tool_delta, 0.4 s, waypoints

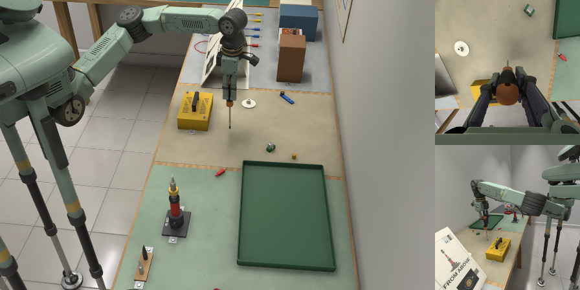R 46 864 1212, 0 100 0, -21 0 -98, 30. Base. Camera 1038, 0 67 74, 100 0 0

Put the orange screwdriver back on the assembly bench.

R625500574500500500470 B500500500
